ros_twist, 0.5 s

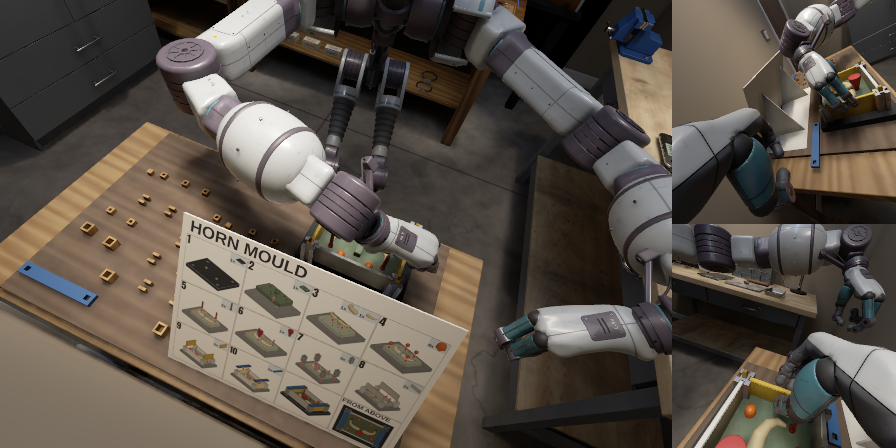R 764 125 896, -30 16 -94, 25 97 8, 16, tips 22 40 153, 33 76 155, 9 76 155. L 930 301 956, 3 -13 -99, -26 96 -13, 8, tips 24 -38 133, 26 -79 135, 9 -54 93. Base. Camera 1135 -41 1494, -57 1 -82, -16 98 13

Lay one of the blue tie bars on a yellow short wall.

right_twist: {linear: {x: 0.000, y: 0.000, z: 0.023}, angular: {x: 0.00, y: 0.00, z: 0.00}}
right_gripper: {position: 0.049}
right_thumb: {thumb_x: -0.001, thumb_y: -0.037, thumb_z: 0.000}
right_index: {index_x: 0.000, index_y: 0.035, index_z: 0.000}
right_middle: {middle_x: 0.000, middle_y: 0.036, middle_z: 0.000}
left_twist: {linear: {x: 0.000, y: 0.000, z: 0.000}, angular: {x: 0.00, y: 0.00, z: 0.00}}
left_gripper: {position: 0.008}
left_thumb: {thumb_x: 0.000, thumb_y: 0.000, thumb_z: 0.000}
left_index: {index_x: 0.000, index_y: 0.000, index_z: 0.000}
left_middle: {middle_x: 0.000, middle_y: 0.000, middle_z: 0.000}
cmd_vel: {linear: {x: 0.000, y: 0.000}, angular: {z: 0.000}}
